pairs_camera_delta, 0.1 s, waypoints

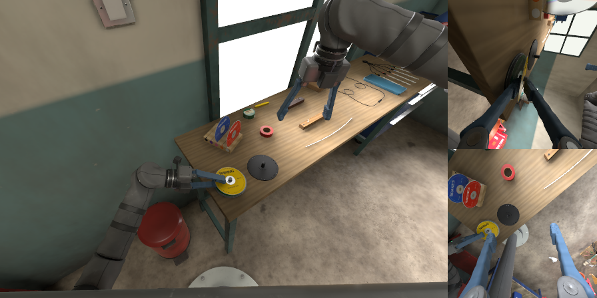R 238 -102 547, 0 64 77, 100 -1 1, 124. L -10 118 673, 93 11 36, 34 -64 -69, 7. Camera 622, 0 -64 -77

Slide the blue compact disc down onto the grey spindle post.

L: position x=-9 y=+1 z=-1 rotation rx=+0.3 ry=+0.0 rz=+0.0 grip=+1
